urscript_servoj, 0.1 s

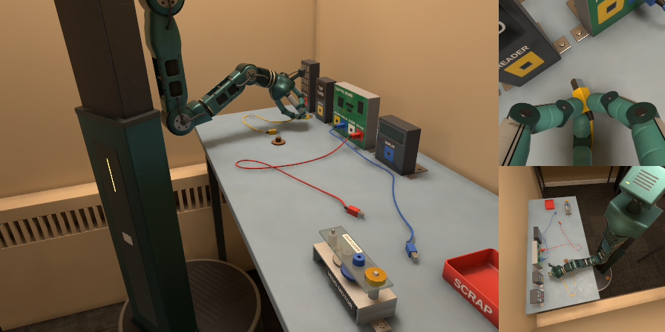R joints 22 -7 126 -4 -49 158, 449 -202 50, 35 -47 -81, -90 6 -43, 7, tips 0 -8 150, 13 7 153, -12 7 153. Torso joints 677. Base. Camera -589 -867 461, 67 60 -44, 64 -77 -6
servoj([0.3807, -0.1174, 2.1977, -0.0699, -0.8611, 2.7600])
rq_move(243)
set_thumb([0.000, -0.008, 0.150])
set_index([0.013, 0.007, 0.153])
set_middle([-0.012, 0.007, 0.153])
set_torso([0.677])
set_base([0.000, 0.000, 0.0000])

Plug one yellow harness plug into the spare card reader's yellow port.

servoj([0.2475, -0.0671, 2.1367, -0.2786, -0.9249, 2.7152])
rq_move(255)
set_thumb([0.000, -0.005, 0.149])
set_index([0.004, 0.002, 0.148])
set_middle([-0.003, 0.002, 0.148])
set_base([0.000, 0.000, 0.0004])
